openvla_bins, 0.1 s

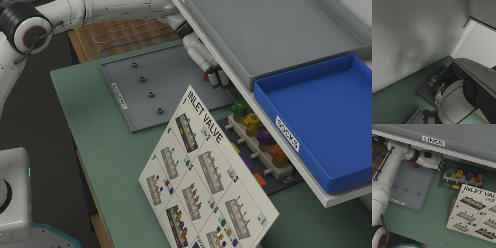R 131 -108 1674, 32 74 59, 62 31 -72, 35, tips 21 27 176, 22 105 178, 9 62 105, -14 57 94, -31 55 84. Base. Camera 1130, -3 -74 -68

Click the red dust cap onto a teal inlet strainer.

116 117 141 127 124 126 66 128 128 128 128 128 128 128 128 128 128 128 128 128 128 128 128 128 128
